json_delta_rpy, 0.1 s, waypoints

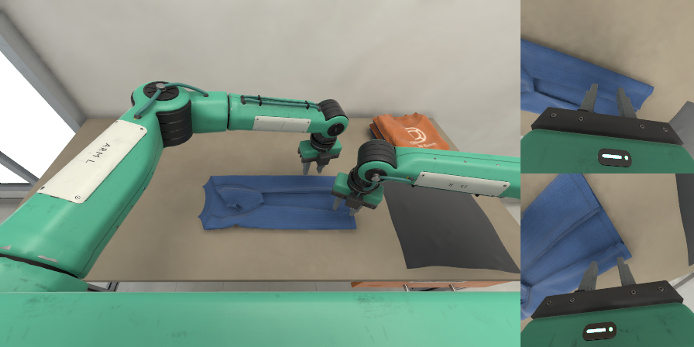R 424 -246 863, 0 1 -100, -41 -91 -1, 37. L 559 -173 876, 3 0 -100, 18 -98 1, 36. Base. Head 0 52. Camera 131 -3 1408, 61 0 -79, 0 -100 0

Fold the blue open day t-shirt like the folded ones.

{"right": {"position": {"x": -5.6, "y": 5.7, "z": -1.5}, "rotation": {"roll": 0.1, "pitch": 0.1, "yaw": 11.4}}, "left": {"position": {"x": 1.3, "y": -30.2, "z": -9.6}, "rotation": {"roll": 0.0, "pitch": 0.3, "yaw": -2.0}}, "base": {"forward": -0.1, "left": -0.9, "turn_left": 0.0}, "head": {"pan": 0.2, "tilt": 0.0}}
